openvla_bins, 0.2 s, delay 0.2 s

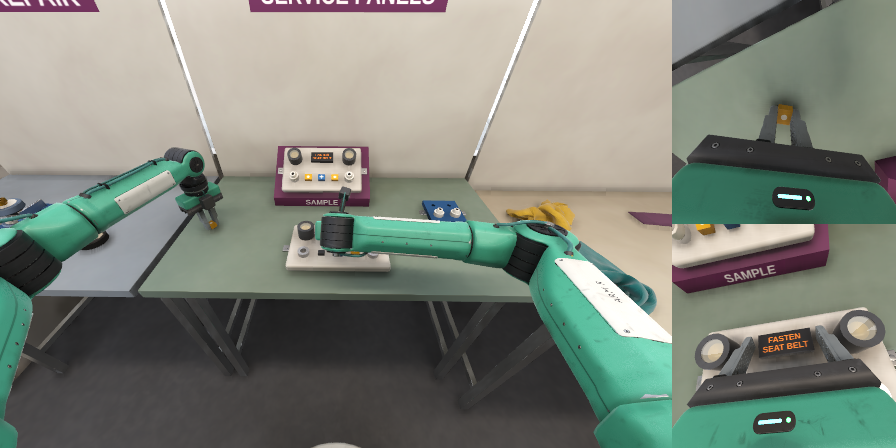R 7 16 707, 2 0 100, 100 0 -2, 91. L -398 -2 767, 0 77 64, 55 -53 64, 19. Base. Head 0 40. Camera 514, 0 -76 -65

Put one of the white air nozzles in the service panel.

153 108 121 109 115 114 105 154 121 108 128 118 122 0 128 128 128 128 128
